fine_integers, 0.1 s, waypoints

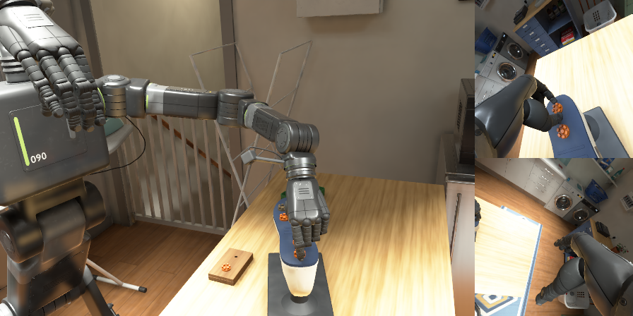R 441 -153 1359, 0 0 -100, 100 0 0, 96, tips 15 -12 123, 21 106 124, 4 106 125, -13 107 122, -28 104 102. L 589 180 1017, 1 0 -100, -63 77 -1, 10, tips 14 -30 124, 15 -65 126, 7 -45 63, -10 -42 56, -22 -41 51. Base. Camera 949 -422 1480, -60 72 -35, 78 62 -6
44123,-15260,135860,22211,22190,-2,9600,1496,-1206,12306,2110,10566,12423,396,10633,12532,-1253,10670,12162,-2814,10437,10222,58946,18023,101700,-10546,29512,-60,983,1421,-3031,12441,1494,-6540,12556,666,-4488,6273,-1001,-4189,5597,-2179,-4140,5094,0,0,0

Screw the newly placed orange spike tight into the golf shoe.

44091,-15270,135875,22221,22225,-17,9600,1492,-1200,12307,2112,10562,12425,393,10631,12533,-1256,10666,12164,-2815,10434,10224,58974,17999,101600,-14479,27908,-8,1361,1421,-2731,12441,1482,-6761,12565,664,-4491,6267,-1015,-4184,5581,-2103,-4055,5154,-17,-24,-3
